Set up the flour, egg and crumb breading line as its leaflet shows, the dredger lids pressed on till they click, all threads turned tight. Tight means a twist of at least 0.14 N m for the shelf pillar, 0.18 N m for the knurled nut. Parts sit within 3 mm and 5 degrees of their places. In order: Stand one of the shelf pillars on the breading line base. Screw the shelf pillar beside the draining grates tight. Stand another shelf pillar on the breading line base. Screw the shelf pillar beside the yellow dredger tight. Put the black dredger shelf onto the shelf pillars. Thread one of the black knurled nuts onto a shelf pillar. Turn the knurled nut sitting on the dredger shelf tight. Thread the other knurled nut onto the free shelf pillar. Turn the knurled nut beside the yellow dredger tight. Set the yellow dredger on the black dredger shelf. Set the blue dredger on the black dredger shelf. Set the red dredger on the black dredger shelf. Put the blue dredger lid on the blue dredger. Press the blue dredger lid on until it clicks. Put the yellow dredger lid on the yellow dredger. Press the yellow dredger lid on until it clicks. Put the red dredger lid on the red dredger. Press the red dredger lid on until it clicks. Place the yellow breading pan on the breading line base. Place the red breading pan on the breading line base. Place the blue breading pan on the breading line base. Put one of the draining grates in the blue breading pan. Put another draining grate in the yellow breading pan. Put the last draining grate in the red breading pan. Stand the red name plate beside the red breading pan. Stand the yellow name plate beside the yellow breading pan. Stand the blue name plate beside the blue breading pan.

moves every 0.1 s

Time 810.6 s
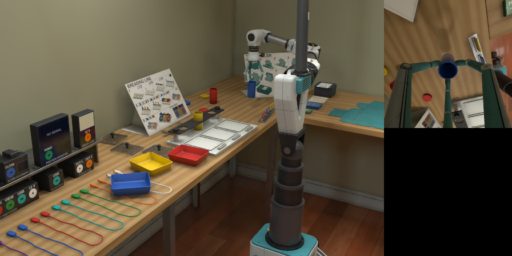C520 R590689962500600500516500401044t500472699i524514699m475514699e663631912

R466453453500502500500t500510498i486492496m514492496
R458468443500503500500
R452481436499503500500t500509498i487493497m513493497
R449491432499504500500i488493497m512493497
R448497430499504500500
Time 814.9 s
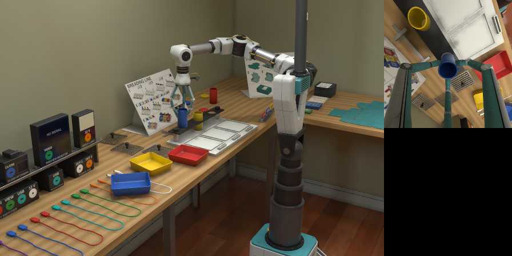C520 R487691826499600499491499400044t500472699i524514699m476514699e562616876

R500513499
R501516499t500509498i486493496m513492496
R501520499
R501523499
R500523499
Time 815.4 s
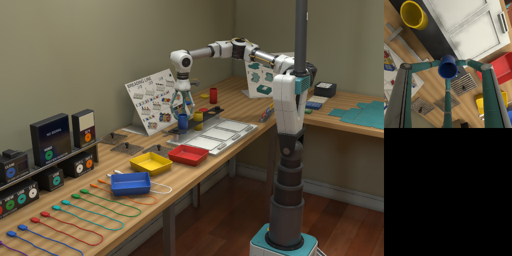C520 R488699826500600499491499400044t500471699i524514699m475514699e562619877

R500522498
R500518498
R501513498e497506499
R501508499e498502499
R501503499
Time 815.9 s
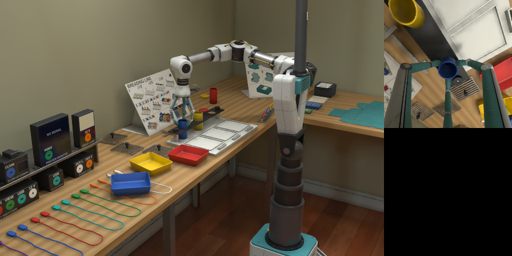C520 R487706826500600499491499400044t500472699i524514699m475514699e561623877

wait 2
Rt500510498i486492496m515492496
hold
Rt500505499i493496498m507496498
Rt500499500i499500500m500499500
Ri501501500m499500500
Rt500498500i501501500m499501500
Rt500498500i502501500m499501500
Rt500497500i502501500m498501500
Rt500493500i506503500m494503500
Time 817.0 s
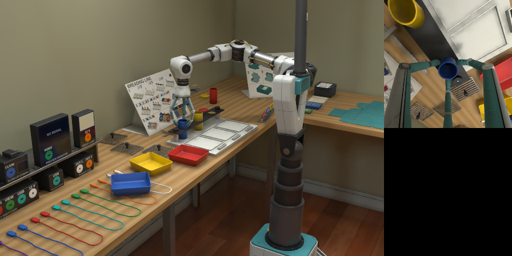C520 R488706826500600499491499400050t500468699i527516699m473516699e561622877

Ri506503500m494503500
hold
hold
hold
hold
R500490498
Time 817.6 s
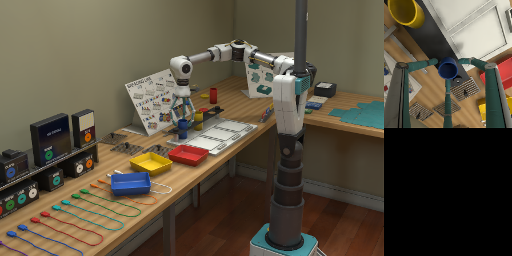C520 R488706826499600499491499400063t500462699i532519699m467519699e561622877

R500480498
R500469498
R501466498
R501469499
R500476499t500497500i502501500m498502500
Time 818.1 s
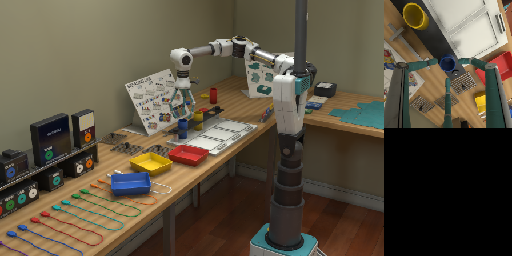C520 R488695826499600499491499400063t500462699i533519699m467519699e562617877

R500485499
hold
hold
hold
hold
B501497502
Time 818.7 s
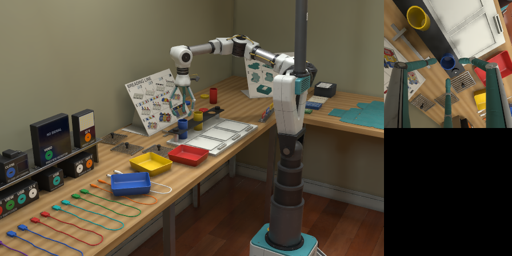C520 R487692826499600499491499400067t500460699i534520699m466520699e562616876

B504489507
B508477514
B512464521
B516452528
B520444533
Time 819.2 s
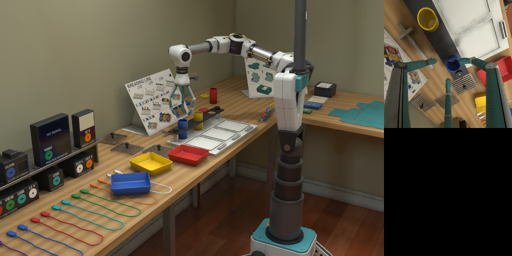C520 R487692833500600499498499400067t500460699i534520699m465520699e560616888

B522440536
B523439537
B523439538
B522442536
B519447533
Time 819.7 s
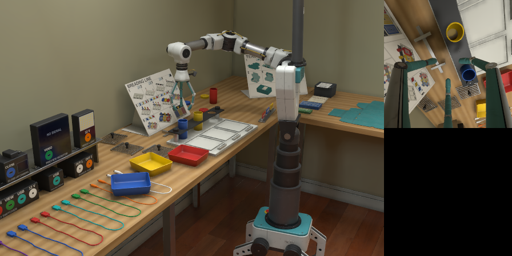C520 R486692848500600498510498400067t500460699i534520699m465520699e550616912

B516455528
B513464522
B509476514
B504489507
hold
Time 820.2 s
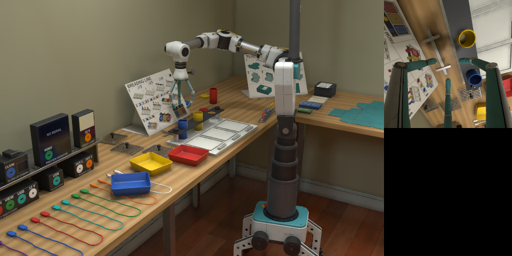C520 R484692857500600498517498401067t500460699i534520699m465520699e543616922

R501498495501500500500
hold
hold
hold
hold
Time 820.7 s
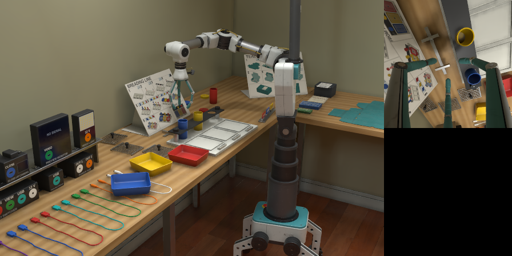C520 R484692855500600499517499401067t500460699i534520699m465520699e543616922

hold
hold
hold
R505500511
R511500525
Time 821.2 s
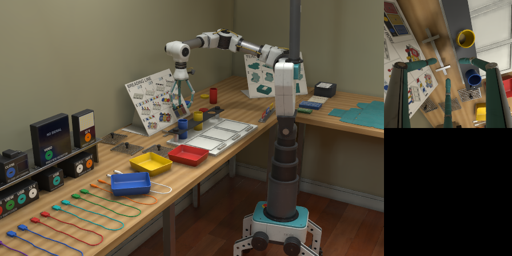C520 R485692857500600499517499401067t500460699i534520699m465520699e544616924

R518501545
R523501558
R527502568
R528502572
R529502573
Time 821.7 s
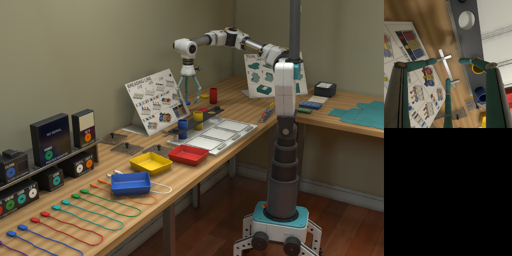C520 R493693880499600499517499401067t500460699i534520699m465520699e556616945

R529502574
R530502573e549506547
R530502573e552506544
R529502573e552507539
R529502574
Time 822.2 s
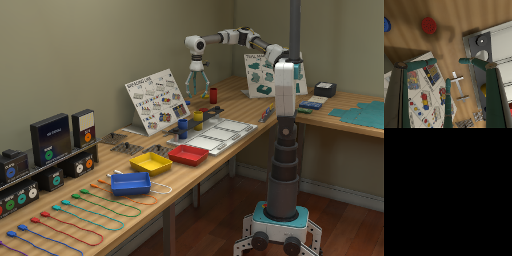C520 R506694915499600498517499401067t500460699i534520699m465520699e577619965

R529502574
R529502574501500500500
R529502573
R529502573e550511520
R529502573e547510516
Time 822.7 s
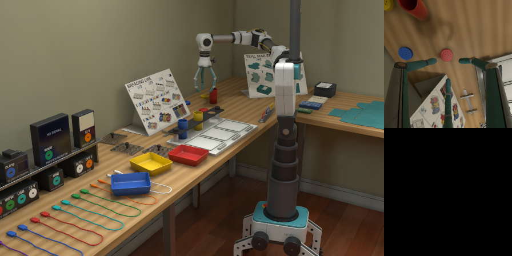C520 R518696947499600499517499401067t500460699i534520699m465520699e600624977

R529502574502500499500e545508513
R530502574
R529502573
R527501568
R524501561
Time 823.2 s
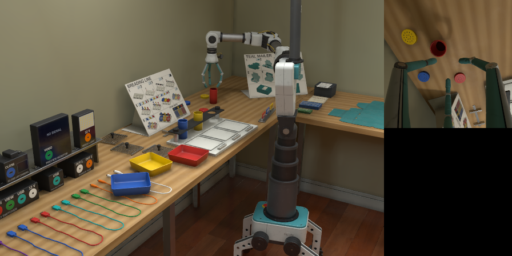C520 R528697975500600500517500401067t500460699i534520699m465520699e617628982

R519501547
R514500534
R509499518
hold
hold
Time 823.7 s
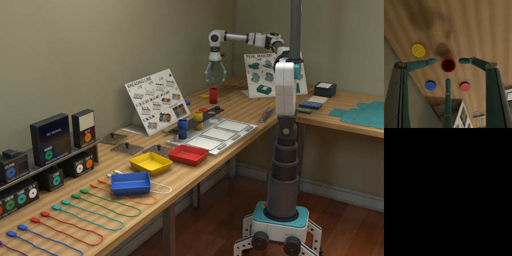C520 R534698989500600500517500401067t500460699i534520699m465520699e623630983

hold
hold
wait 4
R499508497
R497516495
R497524494
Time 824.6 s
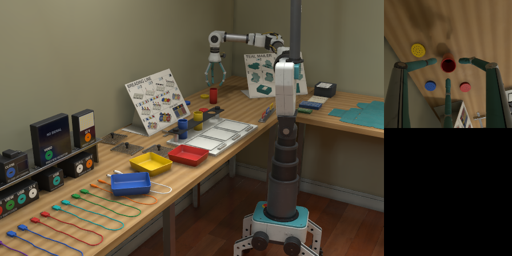C520 R534699989500600500517500401067t500460699i534520699m465520699e622631983

R497525495
R500523497
R500519498
R501512498
hold
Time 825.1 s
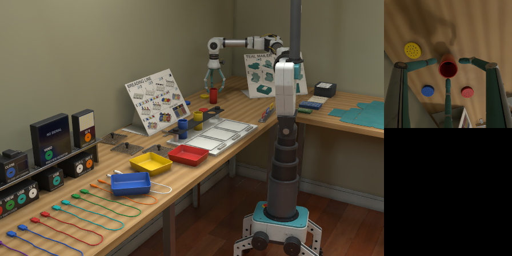C520 R533709988500600500517500401067t500460699i534520699m465520699e622633983

hold
Rt500502501i498499501m502499501
Rt500508501i493496501m507496501
Rt500512500i490495500m510494500
Rt500505499i494497499m506496499
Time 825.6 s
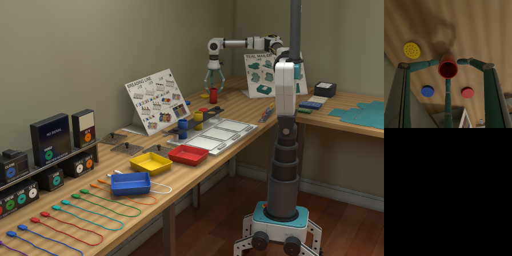C520 R533710988500600500517500401053t500467700i528516700m472517700e622633983

Rt500515496i481489494m519489494
Rt500502500i497498500m503498500
R501498499t500511498i487493497m513493497
Rt500519495i476486492m524486492
Rt500523493i471483489m528483489
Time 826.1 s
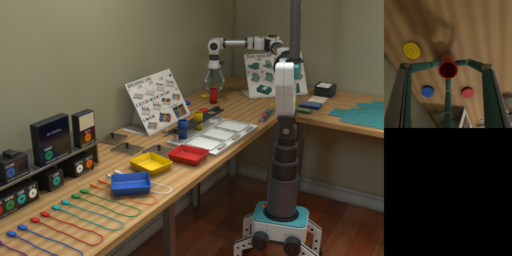C520 R533710988500600500517500401044t500472699i524514699m476515699e622633983

Rt500519495i475485491m524485491
Rt500516496i478487493m521486493
Rt500514497i480488494m519487494
Ri481489494m518488494
Rt500513497i481490494m517489495
Rt500513497i482490495
R501493498t500512497m516490495
R501483498e500494500
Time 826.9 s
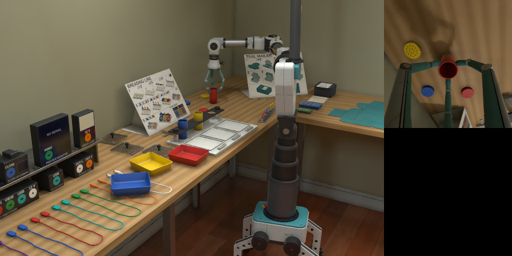C520 R533709988500600500517500401044t500472699i524515699m476515699e622633983

R501475498
R500472499
R500479499
R500487499
hold
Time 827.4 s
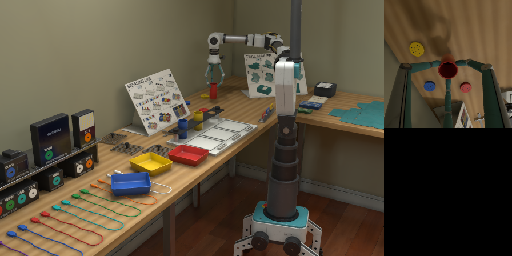C520 R533701988500600500517500401044t500472699i524515699m476515699e622631983

hold
hold
hold
B498498500
B493496499
B490494499
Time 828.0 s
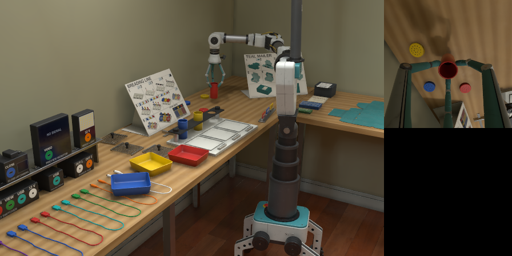C520 R534701988500600500517500401044t500472699i524515699m476515699e623631983

hold
hold
hold
Ri483491494
hold
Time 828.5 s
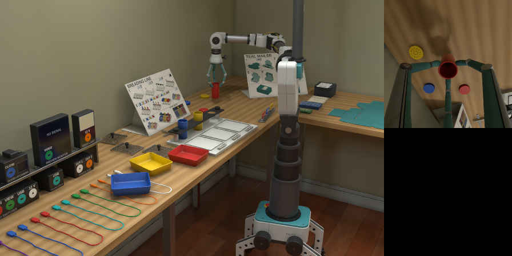C520 R536701989500600500517500401044t500472699i524515699m476515699e625630984

hold
Ri482490495m517489495
hold
Rt500513497i481490494m518489494
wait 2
R501484498
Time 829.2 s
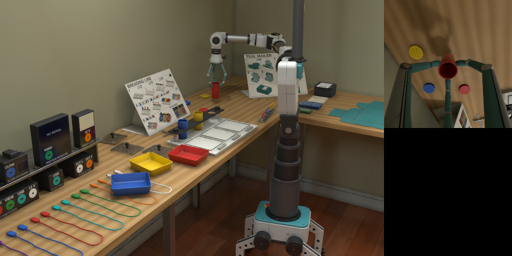C520 R536701989500600500516500401044t500472699i524515699m476514699e625631984

R501469496
R499453486
R498449472
R496458451
R495472434
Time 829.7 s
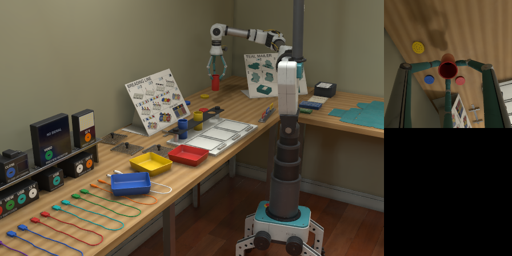C520 R535685982500600500516500401044t500472699i524515699m476514699e624627983

R494485423e485491497
R493493419e480491496
R493497417e475488494
R493499416
R494499416
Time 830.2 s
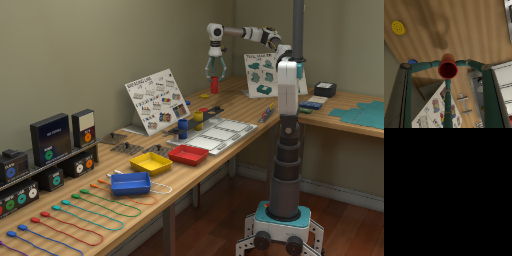C520 R532682949500600501516501401044t500472699i524515699m476514699e614622981

R494499416
R494499416498500500500
R493499416e455487481
R493499416m518490494e453485477
R494499418e451484472
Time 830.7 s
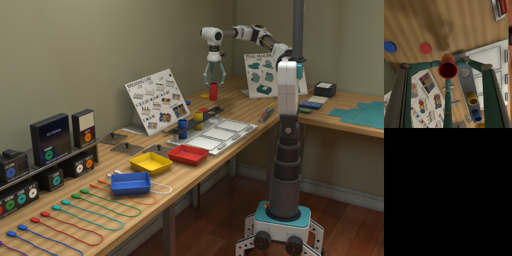C520 R529682914500600500516500401044t500472699i524515699m476514699e594616973

R495502424
R495506435
R497513455
R499517475499500500500
R501514490
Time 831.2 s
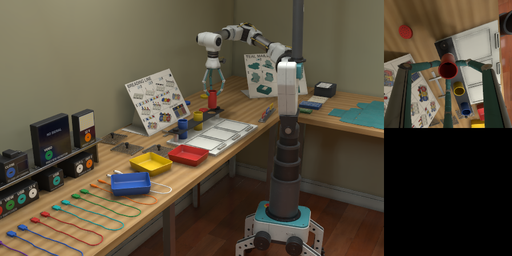C520 R527686890500600500516500401044t500472699i524515699m476515699e578613963

hold
R501502499
hold
hold
hold
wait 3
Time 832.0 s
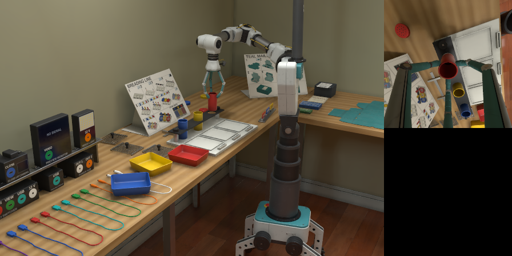C520 R528688889500600499516499401044t500472699i524515699m476515699e578614963

R500500498
R500502497
R500505497
R500506497
R501508498
R501509498
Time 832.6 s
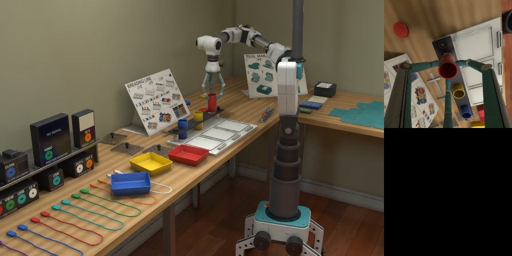C520 R527690889500600499516499401044t500472699i524515699m476515699e577615962

R501513498
R500516499
R500520499
R501522499501500501500
R501523498
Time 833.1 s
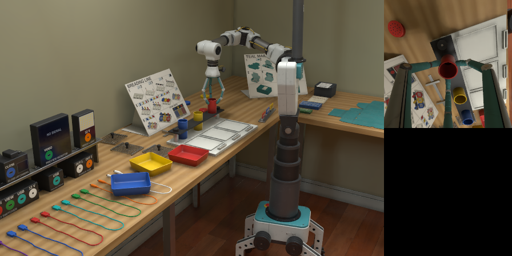C520 R527698889500600499516499401044t500472699i524515699m476515699e576619963

R501522498
R501518499500500500500i482489495m519490494e499507500
R501513499
R501507499
hold
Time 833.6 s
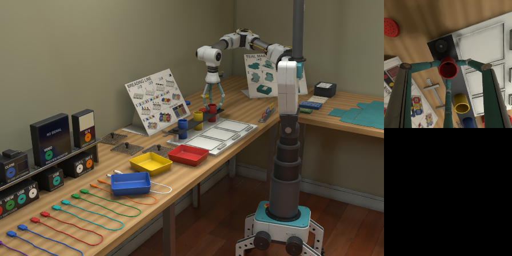C520 R527705889500600500516500401044t500472699i525514699m476515699e575621963

hold
Rt500512498i481491495m517490495
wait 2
Rt500506499i491495498m509495498
Rt500500499i500499500m501500500
Rt500499500i501500500m499501500
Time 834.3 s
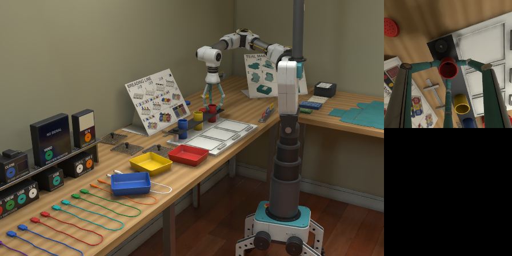C520 R527706889500600500516500401045t500471699i525515699m476515699e575621963

Rt500498500i501501500m499501500
Rt500498500i501501500m499501500
Rt500497500i502501500m498501500
Rt500494500i506503500m493503500
Rt500494500i506503500
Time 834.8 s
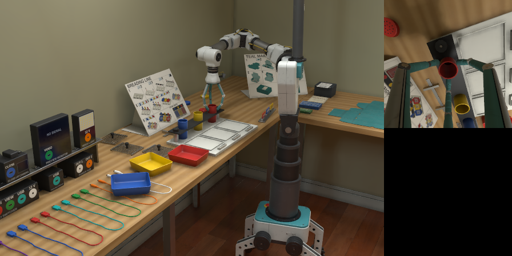C520 R527706889500600500516500401054t500466699i529517699m472518699e575621963

hold
hold
Rt500499501m499500500
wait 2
R501485498
R499472501
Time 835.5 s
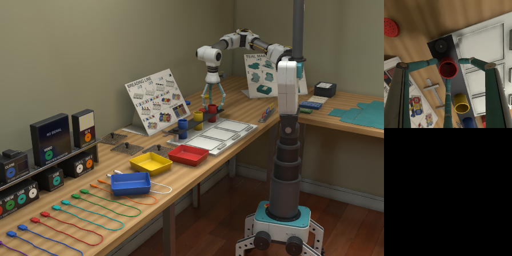C520 R527704889500600500516500401063t500462700i533519699m467519699e575621963

R494464514
R488467531t500497500i503502500m497501500
R481482551t500495500i505503500m495502500
R475498564
R473510572
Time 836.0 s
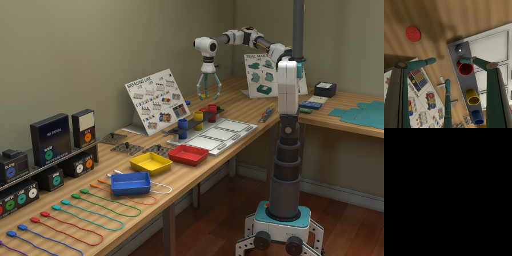C520 R521695903500600499516499401072t500457700i537521699m463521699e583619968

R472515574
R472514574e518512512
R472515573e512510508
R471514573
R471514573
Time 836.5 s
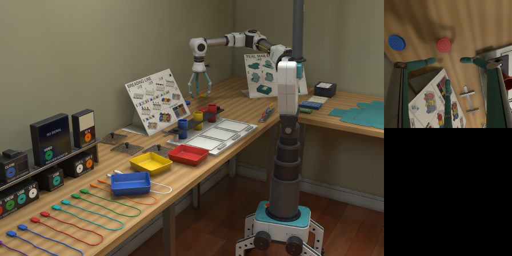C520 R508702937501600499517499401074t500457700i537522699m463521699e589624973

R472514573
R472515573
R472514573
R472515572
R474515568
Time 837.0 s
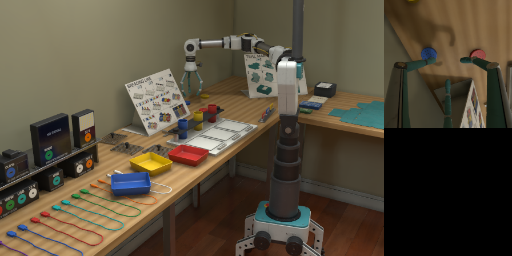C520 R495709969501600499516498401074t500457700i537522699m463521699e585630971

R477518560
R484521542502500501500
R491523524
R497518508
hold
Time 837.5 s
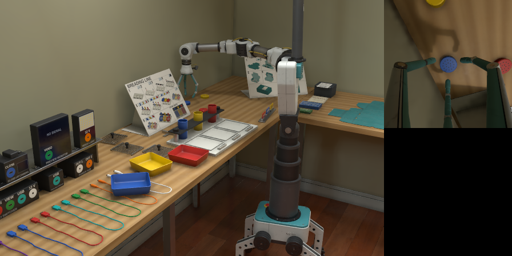C520 R490718983500600500516500401074t500457700i537522699m463521699e578636967

hold
hold
hold
hold
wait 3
R500509497
